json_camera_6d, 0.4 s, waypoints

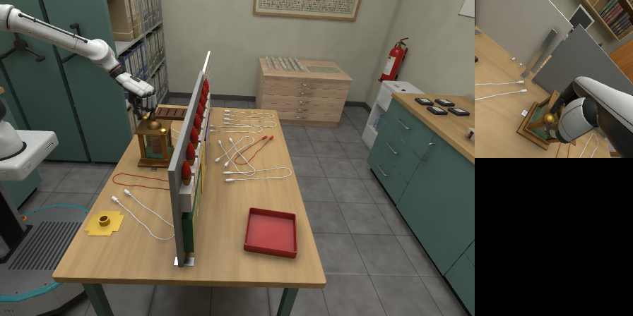R -406 -186 1206, -5 87 49, 100 3 3, 12, tips 20 42 177, 23 89 178, 9 63 100, -14 58 89, -31 57 79. Base. Camera 753, 6 -82 -57
{"arm": {"position": [-0.406, -0.186, 1.206], "rotation": [-0.011, -0.493, 0.870, 0.999, 0.034, 0.032], "gripper": 0.012, "thumb": [0.020, 0.042, 0.177], "index": [0.023, 0.089, 0.178], "middle": [0.009, 0.063, 0.100], "ring": [-0.014, 0.058, 0.089], "little": [-0.031, 0.057, 0.079]}, "base": [0.000, 0.000, 0.000]}

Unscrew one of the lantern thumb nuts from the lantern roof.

{"arm": {"position": [-0.406, -0.186, 1.206], "rotation": [-0.011, -0.493, 0.870, 0.999, 0.034, 0.032], "gripper": 0.000, "thumb": [0.018, 0.057, 0.174], "index": [0.026, 0.075, 0.175], "middle": [0.009, 0.063, 0.100], "ring": [-0.014, 0.058, 0.089], "little": [-0.030, 0.057, 0.079]}, "base": [0.000, 0.000, 0.000]}
